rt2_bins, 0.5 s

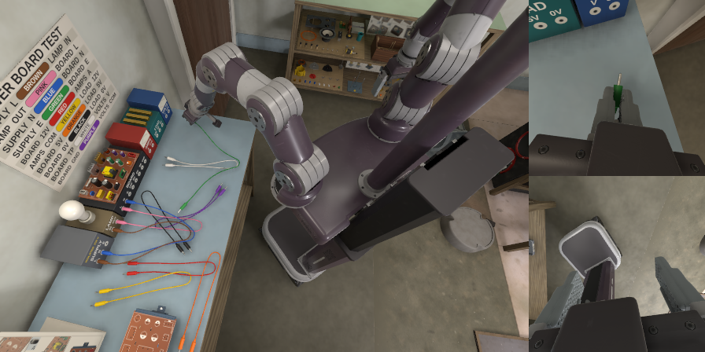R 190 -354 225, 0 0 -100, -35 -94 0, 94. L 589 282 63, 48 14 -87, 30 -95 0, 11. Base. Camera -104 428 872, 35 -27 -90, -56 -82 4

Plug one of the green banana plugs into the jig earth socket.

0 128 128 128 128 128 128 0 86 145 206 128 127 149 255 128 128 128
